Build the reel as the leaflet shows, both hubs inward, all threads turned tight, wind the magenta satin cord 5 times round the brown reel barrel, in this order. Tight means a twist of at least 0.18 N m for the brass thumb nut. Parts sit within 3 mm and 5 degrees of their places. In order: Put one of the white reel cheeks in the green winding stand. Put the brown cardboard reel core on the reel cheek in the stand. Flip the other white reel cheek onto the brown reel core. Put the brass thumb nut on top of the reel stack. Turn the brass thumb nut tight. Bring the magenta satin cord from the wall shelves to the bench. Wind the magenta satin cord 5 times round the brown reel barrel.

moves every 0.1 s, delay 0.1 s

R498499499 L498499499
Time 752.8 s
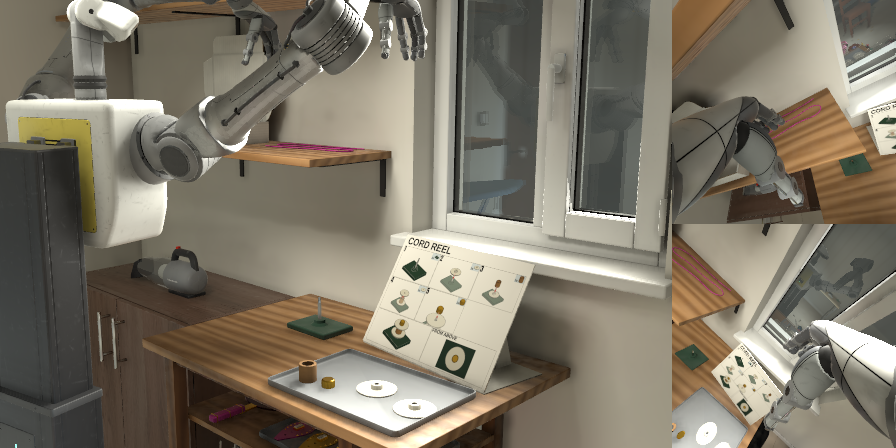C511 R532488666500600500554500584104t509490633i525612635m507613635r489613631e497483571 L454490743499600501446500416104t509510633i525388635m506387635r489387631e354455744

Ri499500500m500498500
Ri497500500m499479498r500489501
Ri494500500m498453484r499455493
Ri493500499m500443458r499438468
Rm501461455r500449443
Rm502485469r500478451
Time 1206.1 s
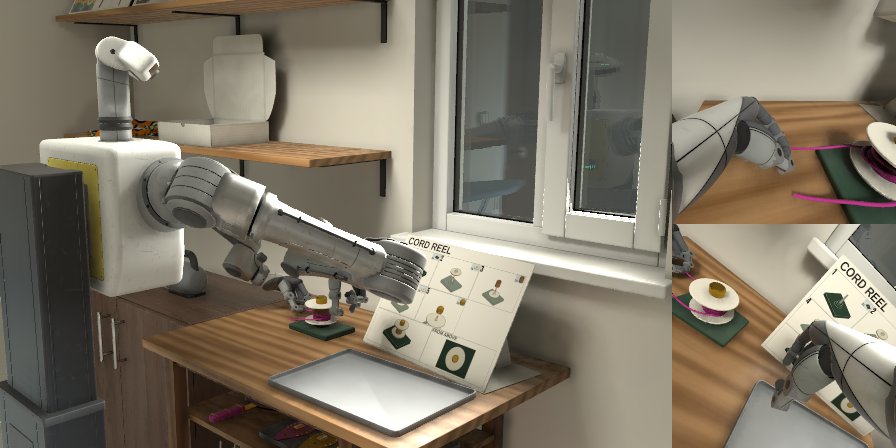C511 R505640699501600499568500573014t516530622i518572624m507547580r489543571e526589600 L477664779550572453431501428000t519456623i520444624m507451568r489453560e377566771

R484493517500481499500e503488513 L501498499499510499500t502485493e525495494
R484493516499481499500 L501498499499509499500t502485493
R485492516499481498500 L501498499499509499500t502485493
R485493517500481498500 L500499499499509499500t502485493
R485494518500481499500 L501499499499509499500t502485493
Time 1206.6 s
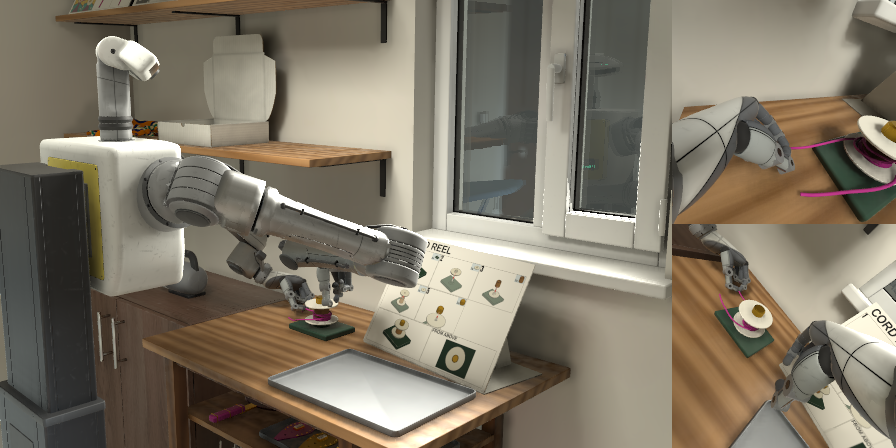C511 R496636709506600498536499593014t516529622i518572624m507547580r489543571e528582608 L477663779541570442418500442000t519456623i520444624m507451568r489453560e387564769

R485495518499482499500 L501498499500508500500t502485493
R486495518499482498500 L500499499500507500500t502485493
R486497517500481498500 Lt502485493
R486498517500481498500e500486518 Lt502485493
R488498517500481497500 L500498498500500500500t502485493
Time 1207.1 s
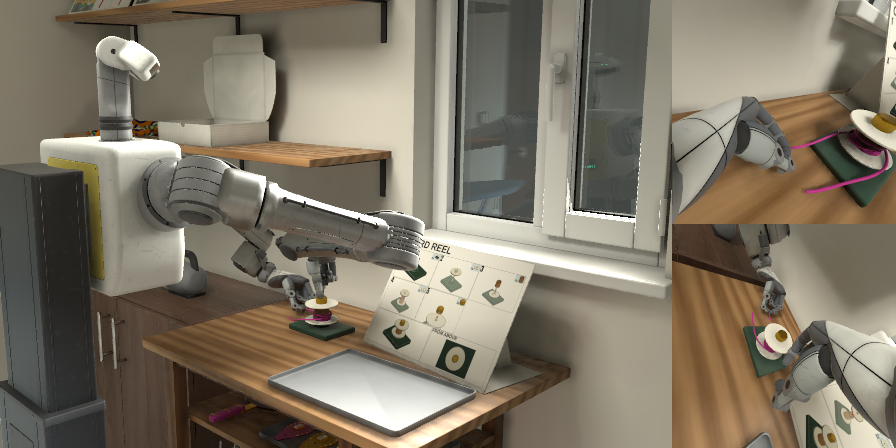C511 R489635718510599499505500600014t516529622i518572624m507547580r489543571e527578616 L477664779534570437412500452000t519456623i520444624m507451568r489453560e391565767

R489498515500482497500 Lt502485493
R490499515500482497500 Lt502485493
R491500514500482496500 Lt502485493
R490500515500482496500 Lt502485493
R490501515500481497500 Lt502485493
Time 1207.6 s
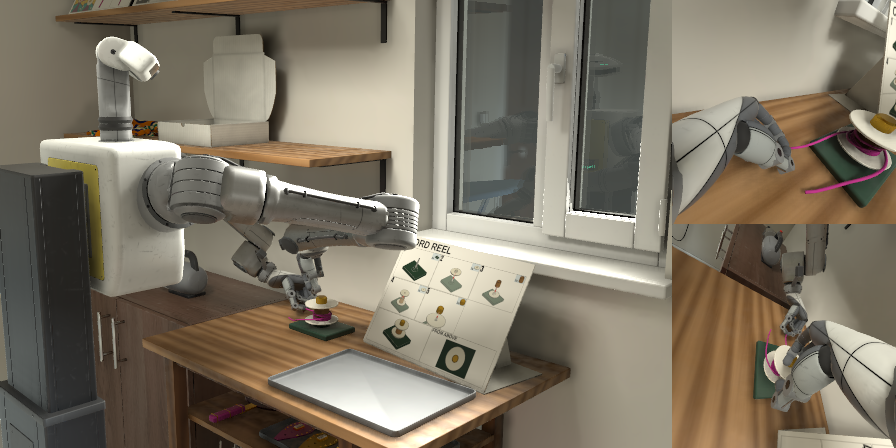C511 R483635728517598503467503594014t516529622i518572624m507547580r489543571e526569628 L477663779534570437412500452000t519456623i520444624m507451568r489453560e391565767

R491502515500481497500 Lt502485493
R491502515500482496500 Lt502485493
R491502516500482496500 Lt502485493
R491502516500482496500e489480527 Lt502485493
R491502516500482496500 Lt502485493
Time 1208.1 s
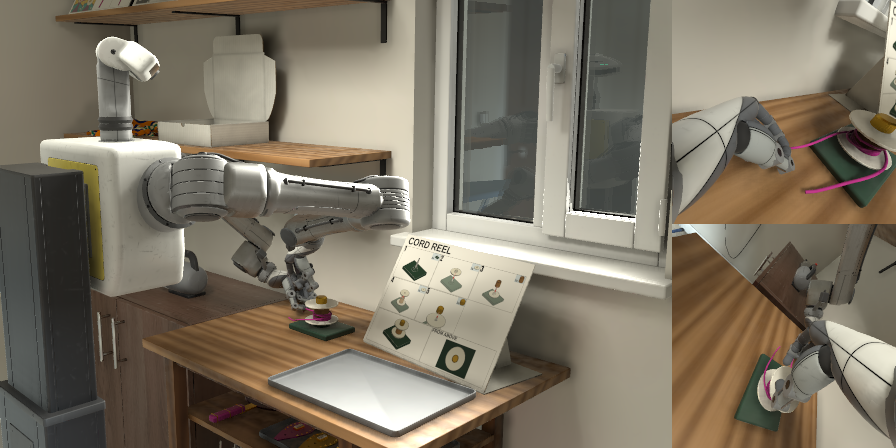C511 R478636738522597510436507577014t516529622i518572624m507547580r489543571e522560640 L477663779534570437412500452000t519456623i520444624m507451568r489453560e391565767

R491502515500482496500 Lt502485493
R490503515500481496500 Lt502485493
R491503515500481496500 Lt502485493
R492502515500482496500 Lt502485493
R492503515500482496500 Lt502485493
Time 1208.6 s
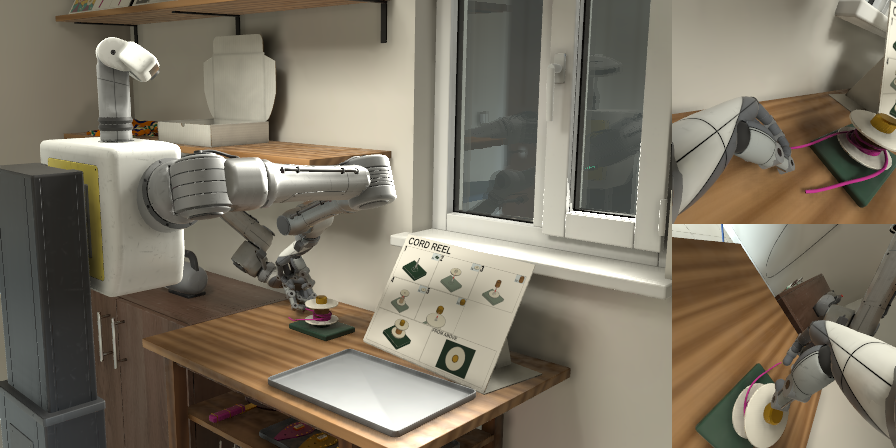C511 R474638747525595517416512553014t516529622i518572624m507547580r489543571e515554651 L477663779534570437412500452000t519456623i520444624m507451568r489453560e391565767

R492504514500482496500 Lt502485493
R493506513500482496500 Lt502485493
R494507512500485497500 Lt502485493
R495509512500489498500 Lt502485493
R496514513500491499500 Lt502485493
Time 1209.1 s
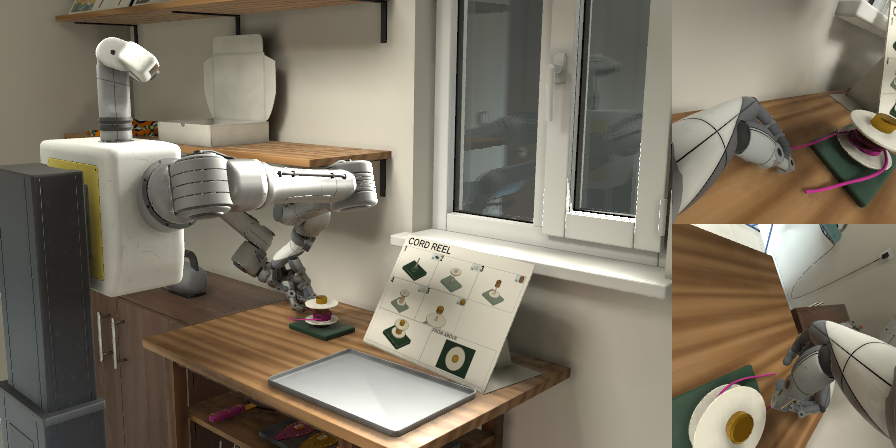C511 R470642755524594525405518524014t516529622i518572624m507547580r489543571e506558661 L477663779534570437412500452000t519456623i520444624m507451568r489453560e391565767

R496518514500492499500 Lt502485493
R497521514501493499500 Lt502485493
R498521513501493500500 Lt502485493
R498519511500494500500 Lt502485493
R498516508500495499500 Lt502485493
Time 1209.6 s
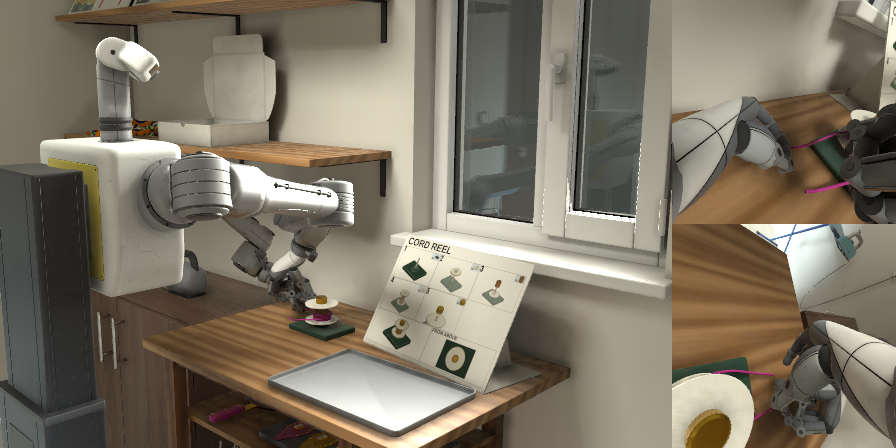C511 R468652764520594528402519509014t516529622i518572624m507547580r489543571e494570669 L477663779534570437412500452000t519456623i520444624m507451568r489453560e391565767

R499510504e479508510 Lt502485493
Re489502506 Lt502485493
R500498498501500500500 Lt502485493
Lt502485493
Lt502485493
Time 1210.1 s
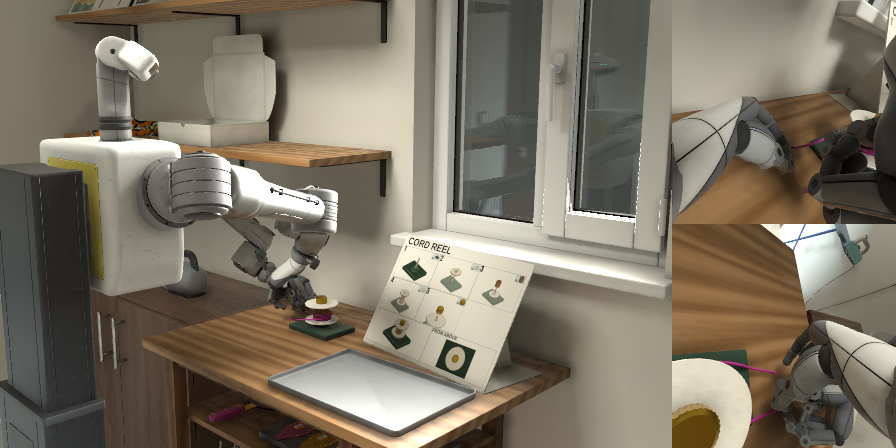C511 R468657767519594529402519504014t516529622i518572624m507547580r489543571e487574672 L477663779534570437412500452000t519456623i520444624m507451568r489453560e391565767

R499498498 Lt502485493
Lt502485493
Lt502485493
L500498498t502485493
Lt502485493
L500498498t502485493
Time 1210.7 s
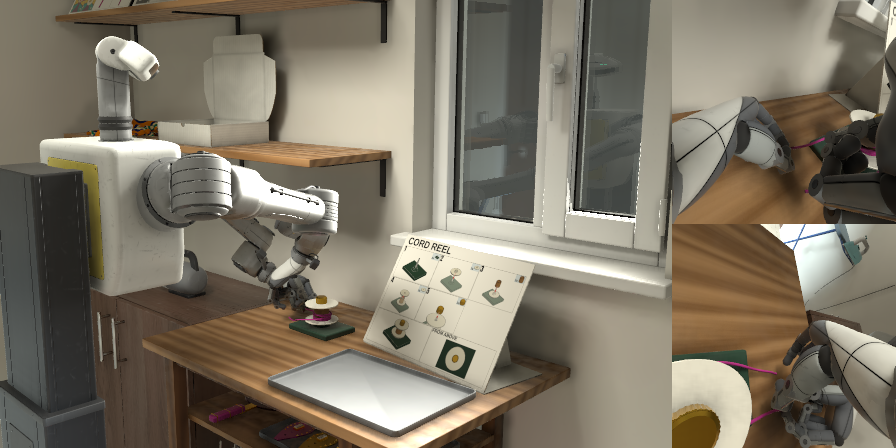C511 R468657767519594529402519504014t516529622i518572624m507547580r489543571e487574672 L477663779534570437412500452000t519456623i520444624m507451568r489453560e391565767

Lt502485493
Lt502485493
R500501498t501503500i500497500 Lt502485493
R501506498500498501500t500503499i500497499 Lt502485493
R501510497500497502500t500501500i500499500 Lt502485493
R501511497500497503500t500501500i500499500 Lt502485493
R500510497500497502500t500506499i501494498m500500498r500501498 Lt502485493
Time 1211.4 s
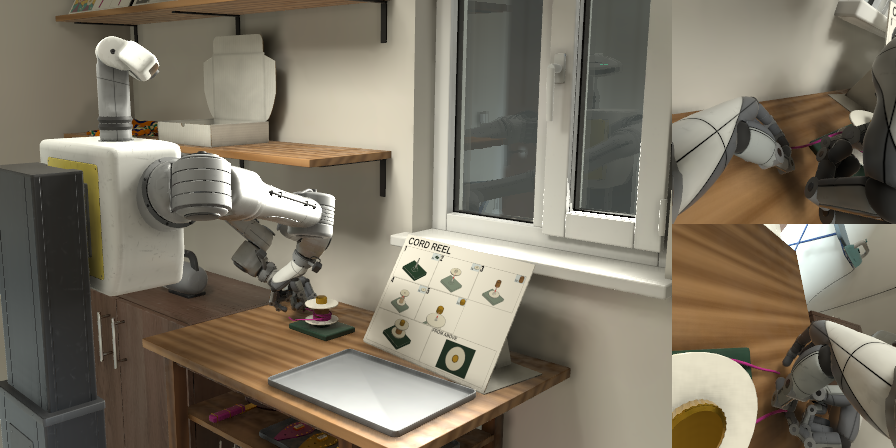C511 R468660767516594529401517501011t517532622i518570623m507547580r489543571e483577673 L477663779534570437412500452000t519456623i520444624m507451568r489453560e391565767

R500508497t500500501i499500500m500499500r500501500 Lt502485493
R499506496t500505499i500496499m500500499r500500499 Lt502485493
R499505496t500498500i500502501m500500501r500499501 Lt502485493
R499503497t500499500 Lt502485493
R499500497r500500501 Lt502485493
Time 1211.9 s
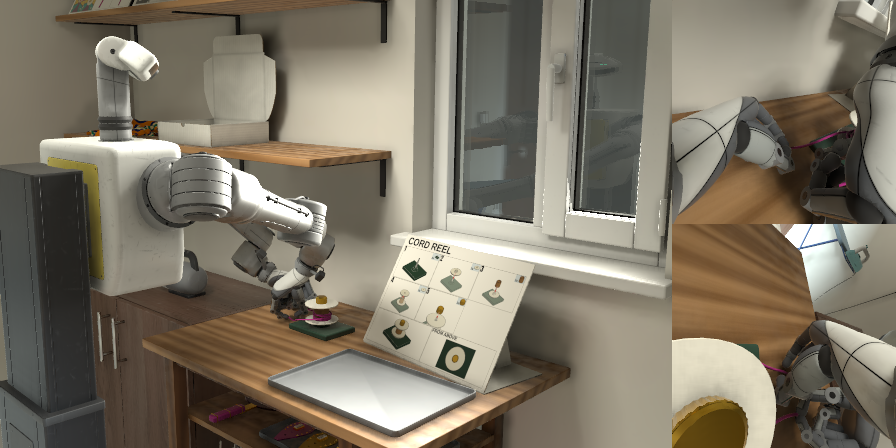C511 R468665767514594530401515499006t517535622i518567623m507547580r489543571e478580675 L477663779534570437412500452000t519456623i520444624m507451568r489453560e391565767

Lt502485493
Lt502485493
Lt502485493
Lt502485493
Lt502485493
R499497496 Lt502485493
R499497495 Lt502485493
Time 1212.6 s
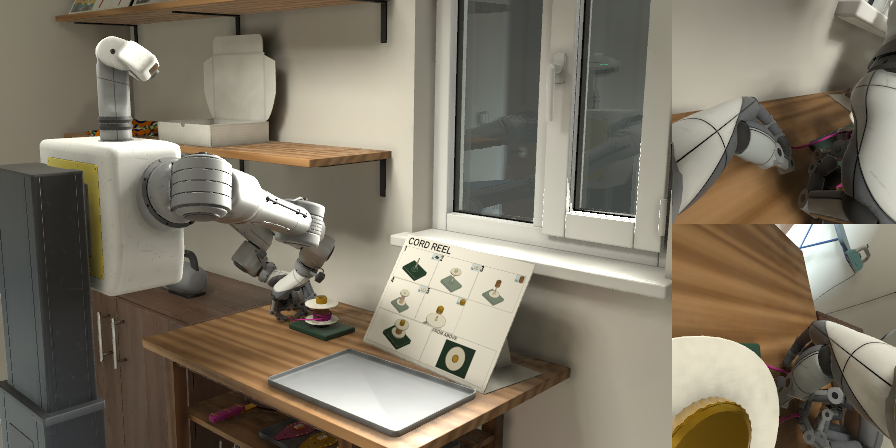C511 R468666767515594530401515499008t517534622i519568623m507547580r489543571e478580675 L477663779534570437412500452000t519456623i520444624m507451568r489453560e391565767

Lt502485493
Lt502485493
Lt502485493
Lt502485493
Rt501504500i500497500 Lt502485493
Ri500496500 Lt502485493
Rt501504500i500496500 Lt502485493
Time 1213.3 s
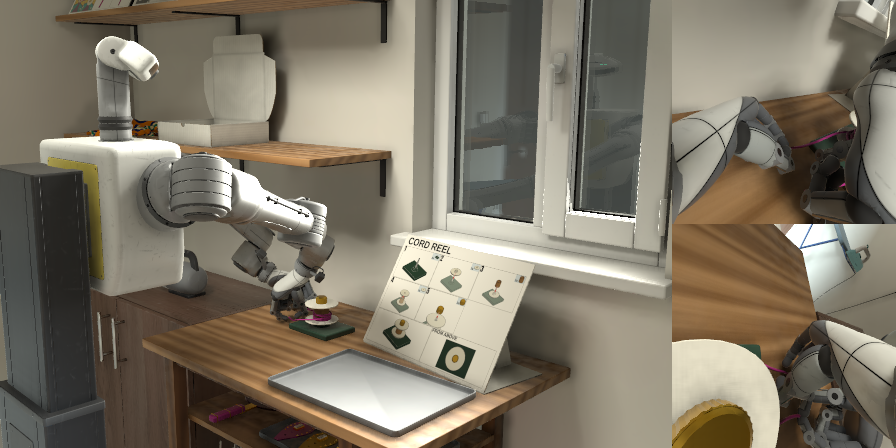C511 R468665766515594530401515499005t517536622i519567623m507547580r489543571e480580674 L477663779534570437412500452000t519456623i520444624m507451568r489453560e391565767

Rt501504500i501496500 Lt502485493
Rt501504500i501496500 Lt502485493
Rt500504500i500495500 Lt502485493
Rt501504500i500496500 Lt502485493
Rt501504500i500495500 Lt502485493
